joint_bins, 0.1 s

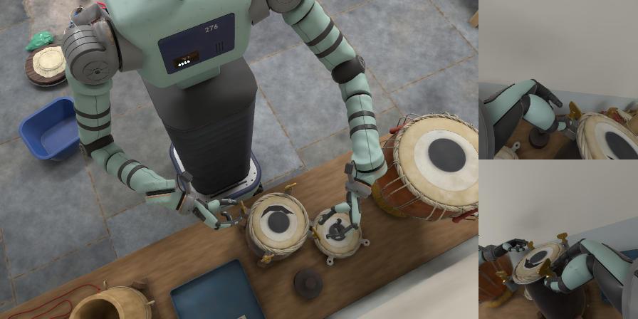R joints 7 25 -17 117 62 -46 67, 441 -75 997, 11 93 -35, 99 -12 0, 15, tips 13 20 105, 13 59 105, 5 37 62. L joints 37 37 -29 79 106 -38 33, 584 111 1004, -1 -92 -39, -100 2 -2, 14, tips 13 -21 104, 13 -58 106, 5 -37 63. Torso joints 328. Base. Camera 613 -148 1851, -33 15 -93, 44 90 0

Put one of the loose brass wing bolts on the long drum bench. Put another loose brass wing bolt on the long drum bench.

128 126 127 128 126 128 129 48 128 128 128 128 128 128 128 128 128 128 126 127 127 126 131 130 46 128 128 128 128 128 128 128 128 128 128 128 128 128
